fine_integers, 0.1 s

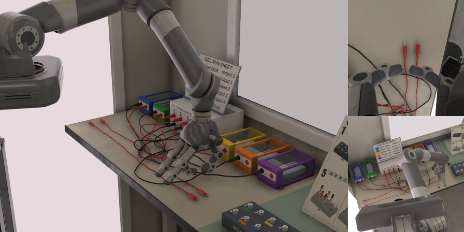R 560 -93 848, -4 -2 -100, -93 -36 5, 14, tips 0 -20 158, 30 124 157, 0 17 160, -30 122 160. Base. Camera 293 -1493 1590, 13 92 -36, 99 -14 -1
56037,-9259,84761,25542,-17607,-355,1424,0,-2012,15764,3034,12445,15724,0,1743,15999,-3034,12187,15953,0,0,0

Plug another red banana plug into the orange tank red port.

56051,-9350,83951,25388,-17830,-360,1451,0,-2003,15830,3034,12388,15770,0,1732,15990,-3034,12562,15581,14,0,4
